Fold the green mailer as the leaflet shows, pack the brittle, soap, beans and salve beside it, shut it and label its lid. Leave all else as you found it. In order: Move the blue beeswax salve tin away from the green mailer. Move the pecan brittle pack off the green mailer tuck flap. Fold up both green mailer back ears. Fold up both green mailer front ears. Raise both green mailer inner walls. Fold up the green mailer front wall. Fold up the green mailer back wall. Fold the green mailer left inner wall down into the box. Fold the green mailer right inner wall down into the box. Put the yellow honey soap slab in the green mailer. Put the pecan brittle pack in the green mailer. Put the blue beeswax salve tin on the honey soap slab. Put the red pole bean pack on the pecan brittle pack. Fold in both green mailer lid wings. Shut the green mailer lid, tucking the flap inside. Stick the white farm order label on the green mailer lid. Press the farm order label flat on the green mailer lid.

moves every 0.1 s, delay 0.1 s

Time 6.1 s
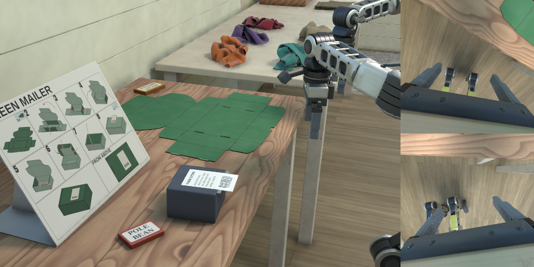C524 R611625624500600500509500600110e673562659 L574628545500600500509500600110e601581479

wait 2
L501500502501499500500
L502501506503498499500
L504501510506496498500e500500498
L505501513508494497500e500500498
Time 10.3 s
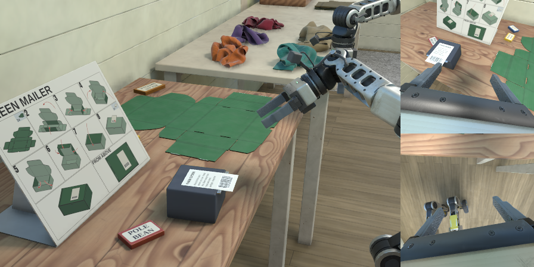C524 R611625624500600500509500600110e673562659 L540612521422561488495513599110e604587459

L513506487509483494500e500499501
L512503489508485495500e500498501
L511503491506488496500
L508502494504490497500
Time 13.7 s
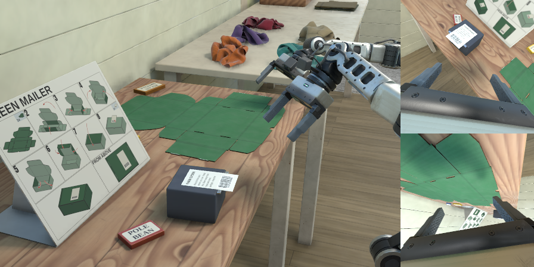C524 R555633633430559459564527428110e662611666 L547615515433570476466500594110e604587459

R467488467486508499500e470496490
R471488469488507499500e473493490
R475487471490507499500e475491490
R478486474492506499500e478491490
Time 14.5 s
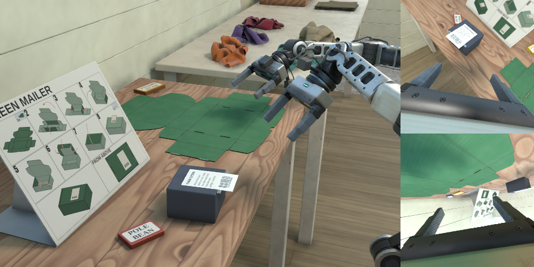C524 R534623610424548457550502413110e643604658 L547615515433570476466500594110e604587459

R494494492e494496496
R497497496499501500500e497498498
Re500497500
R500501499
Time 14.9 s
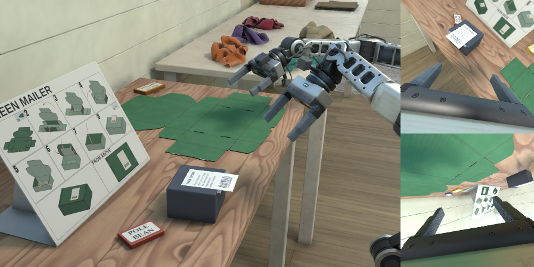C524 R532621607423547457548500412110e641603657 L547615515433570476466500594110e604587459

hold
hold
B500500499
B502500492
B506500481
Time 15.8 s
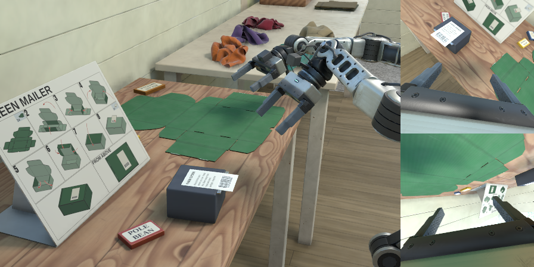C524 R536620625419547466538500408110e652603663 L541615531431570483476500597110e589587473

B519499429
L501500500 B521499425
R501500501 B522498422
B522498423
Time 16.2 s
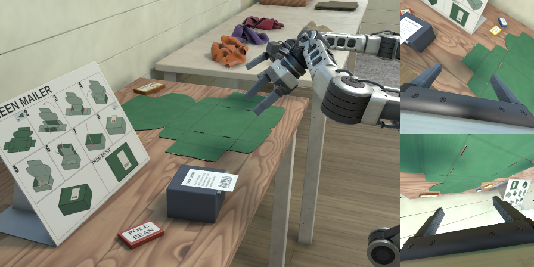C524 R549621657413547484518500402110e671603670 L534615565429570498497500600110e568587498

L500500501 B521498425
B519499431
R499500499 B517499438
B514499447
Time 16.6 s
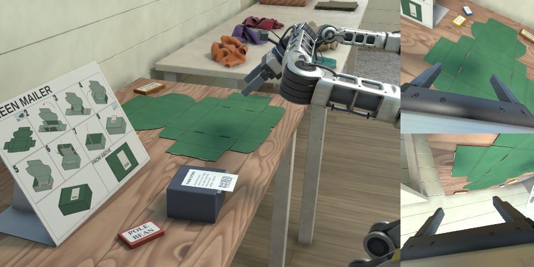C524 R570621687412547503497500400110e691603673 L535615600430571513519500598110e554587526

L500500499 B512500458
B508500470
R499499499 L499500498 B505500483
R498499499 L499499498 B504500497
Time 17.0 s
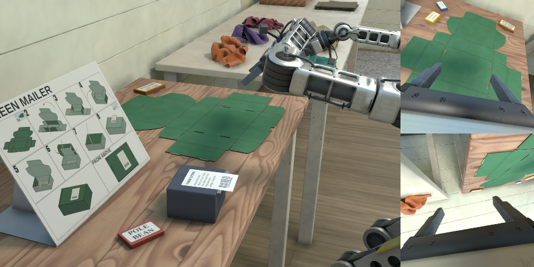C524 R583621700413547513485500401110e700603673 L538615618432571521530500595110e550587540

B510500510
B523500521
B537501531
R498502500 B548502540
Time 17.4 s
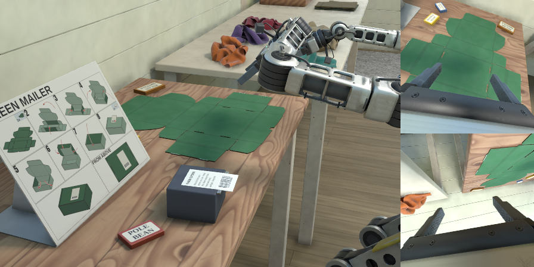C524 R572620701412547510489500401110e686603680 L531614617431570519527500596110e544587539

R498501499 L499502499 B556503548
L499501499 B562503553
B565503555
B564503555
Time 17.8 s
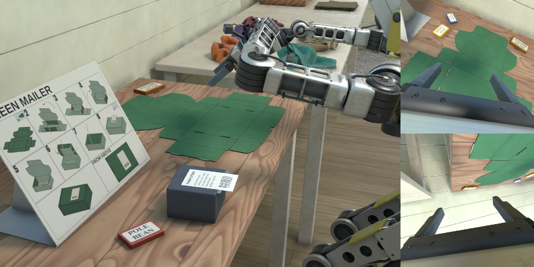C524 R532621701412547497503500400110e646603698 L503615611430570509512500599110e527587536

B561503553
B555503548
B547502541
B537501532
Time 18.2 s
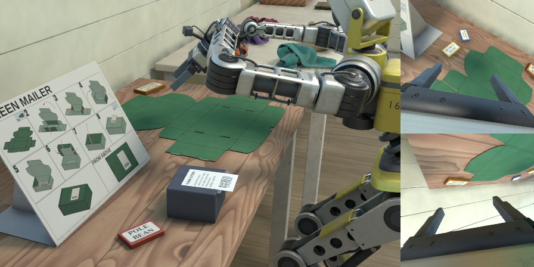C524 R490621694413547484518500402110e606603708 L475615602429571498497500600110e511587531

B525500521
B511500510
R502499501 L502499501
hold
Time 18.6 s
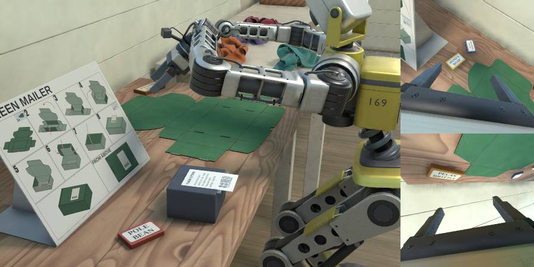C524 R476621690414547479524500403110e595603710 L466615597429571494492500600110e507587529

hold
hold
hold
R493507504 L491505500500499500461
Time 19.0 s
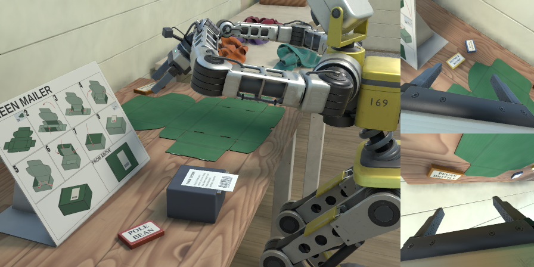C524 R477621691414547479523500403110e595603710 L467615597429570494492500600110e508587529

R484515509500499500500 L480511499
R473525514 L467518498500498500500
R467530518500499500500 L458522498500498500500
R464533520500499500500 L455525498500497500500
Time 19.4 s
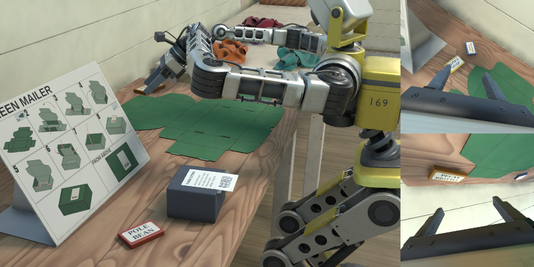C524 R469628695415547478525500403110e586608705 L457620597429571493490500599071e507591531

R465532520 L455525498500497500500e498511514
R471527516500499501500 L454524498500498500500e499509516
R479520512 L453524498500498500500
R489511507 L453525498500497501500
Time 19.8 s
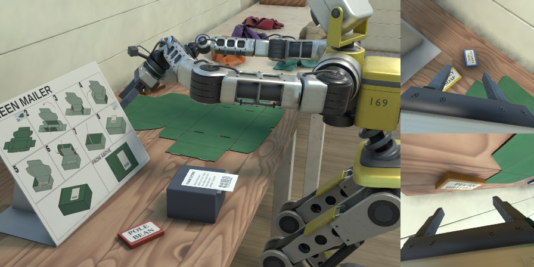C524 R455640703415547476527499404110e570614694 L437631596430571490485500599071e506596538

R496503503501500500500 L454524499500497501500
L462520499
L473514500500499500500
R500500499 L486507500
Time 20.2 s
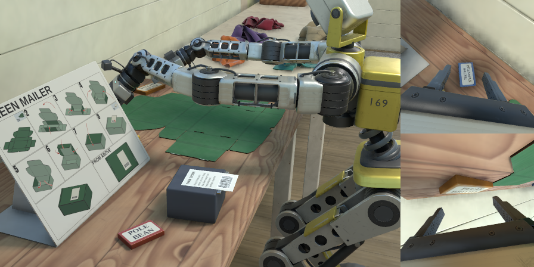C524 R453642704415547476527500404110e568614692 L420640595431571487482500598071e508601552

hold
L499500500
hold
hold
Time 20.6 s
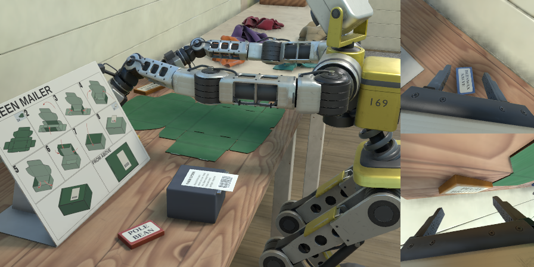C524 R453642704415547477527500404110e568614692 L417641595431571487481500598071e508602554

hold
hold
R500504500 L500505500
R500509500 L500510500
R499512500 L500514500
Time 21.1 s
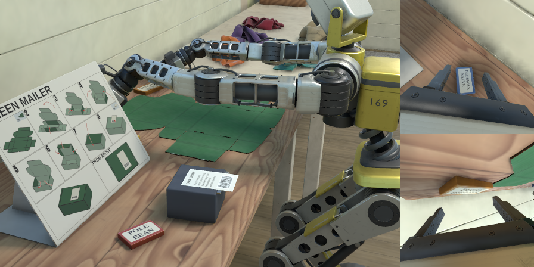C524 R453644704415547477527500404110e568615691 L417643596431571487482500598071e509603554

R499513500 L499514500
R500513499 L499514500
R500513499 L500514500
R500512499 L500513501
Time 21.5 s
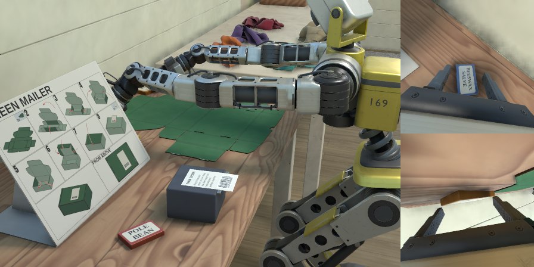C524 R453649703415547476527500404110e567617690 L417649596431571487482500598071e509606555

R499511500 L499512500
hold
R500502500
L500502500
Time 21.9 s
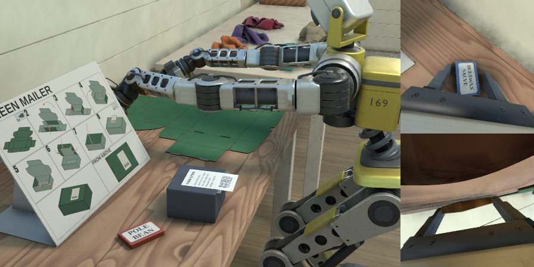C524 R453652703415547477527500404110e566618688 L417652596431571487482500598071e509607556

hold
R500501500500500499500 L500502500500500500471
R499501499501502497500 L500501500
R499500498501505495500 L500499499
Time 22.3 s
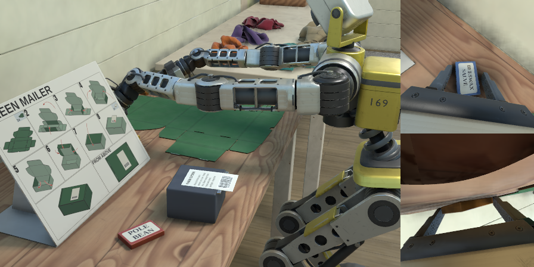C524 R453652703415548478525500403110e566618689 L417652596430571487482500598045e509607555

R498499497501508494500
R499498497501511493500
R501498498501512493500 L500499500500500500495
R504499499500513494500
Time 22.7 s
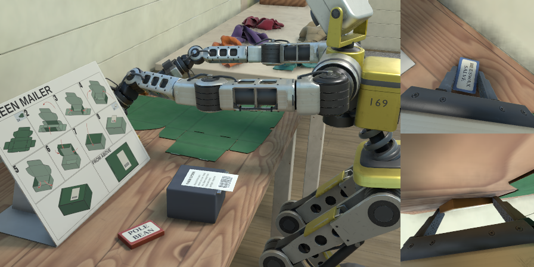C524 R453652702418557491511500401110e568614692 L417652595431571487482500598045e509607555

R504500498500514494500
R505501498499514494500
R505501498499514494500
R505501499499514494500
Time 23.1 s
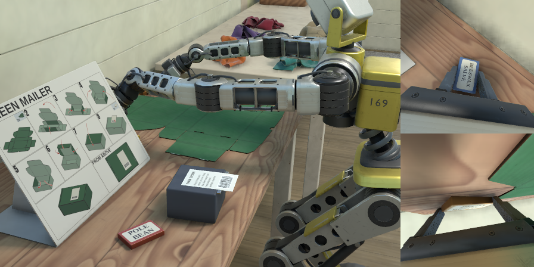C524 R455652701423563506491500400110e569607694 L417652595431571487482500598045e509607555

R505501498499514495500
R505501498499514496500
R505501498499514496500
R504500499499514496500
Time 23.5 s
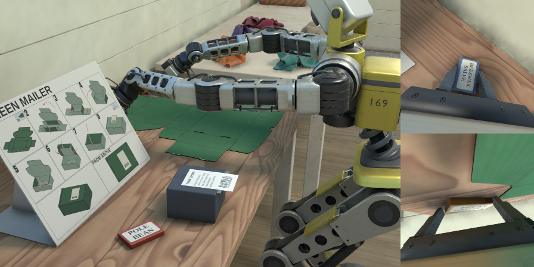C524 R457652701430568521471500404110e567603693 L417652595430571487482500598045e509607555

R504500498499514497500
R504500498499514498500
R504501498499512498500e493494493
R503501499499508498500
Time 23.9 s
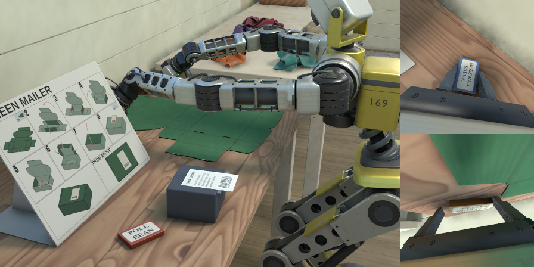C524 R459652700438571533453500412110e564600690 L417652595431571487482500598045e509607555

R501501500500501499500
R500500499501495500500
R499500498501488502500
R498499498501484503500
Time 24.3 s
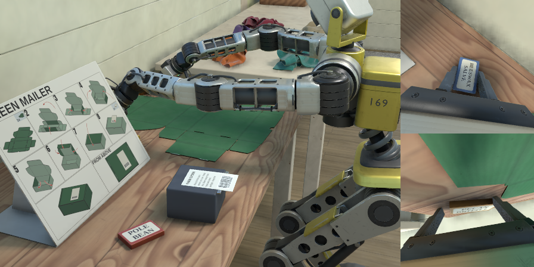C524 R459652699436571529459500409110e565600691 L417652595431571487482500598045e509607555

R498499499501482503500
R498499498501482503500
R498499498500482503500
R498499499500483504500
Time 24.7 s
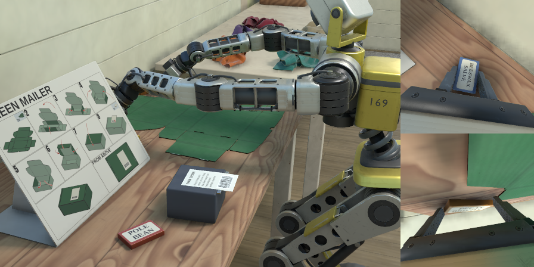C524 R458651699427567512484500401110e570603695 L417652595431571487482500598045e509607555

R497499500500483506500
R497500499500483507500
R497500500500484508500
R497500500500484507500
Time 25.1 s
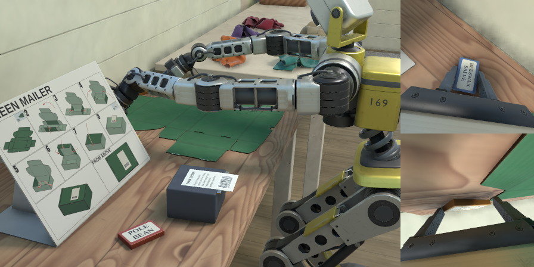C524 R457651698420560493508499400110e572609697 L417652595431571487482500598045e509607555

R498500500500487506500
R499500499500490505500
hold
hold
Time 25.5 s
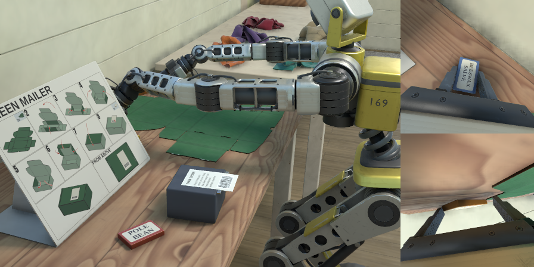C524 R457651699418554481522500402110e572614696 L417652595431571487482500598045e509607555

hold
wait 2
R500492500 L500490500
R498484500 L502479499500499500500
R491484499500501502500 L509468491500495500500e495480484
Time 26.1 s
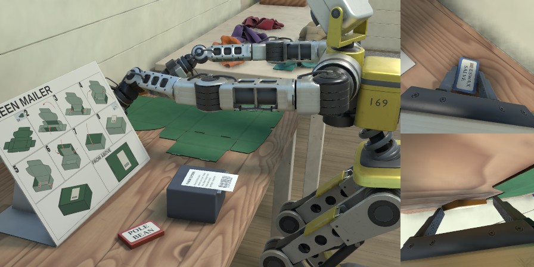C524 R456649698418554482522500402110e572612696 L417649595430571487481500598045e509605554

R482491496499503504500 L519464484500492500500
R475496494499504505500 L530467479500489500500
R474499495499504505500 L539474479500487500500
R481504496500503504500 L546482481500487499500
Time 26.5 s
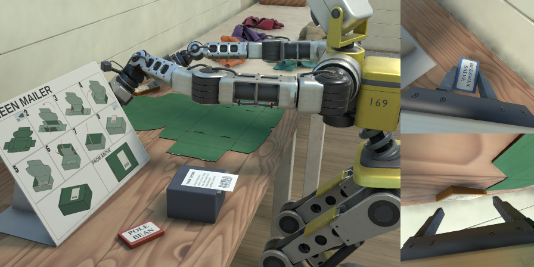C524 R448645697415550484518500402110e564613688 L427635589432570479470500595045e506597541

R489507498500502502500 L550489483500488499500
R495508500 L551493483500489499500e501494475
R498509500 L551496482499489500500e501496480
R500509500 L550497479499489500500e502497479
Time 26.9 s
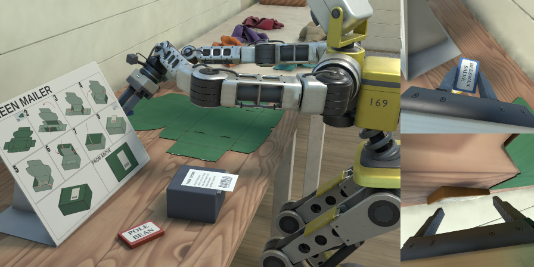C524 R444648696413547486516500401110e561615683 L447631581437571468454499589045e506595530

R500508500 L549499477500489499500e503489481
L546498471500489499500e505480479
R500501500 L543498466500488499500e508474476
L537499459500487499500e511473473
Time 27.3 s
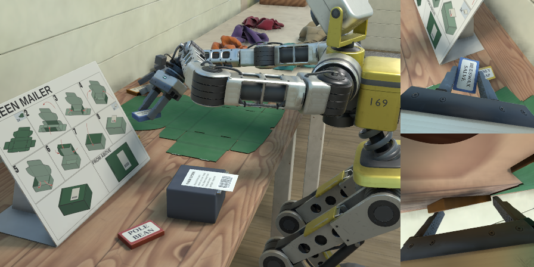C524 R444650696413547486516500401110e560616682 L467629571442570459442499581045e509588520

L531501454500486499500e513476472
L524504451500485499500e515478470
L519510450500484499500e517479471
L514518451500484499500e515488475
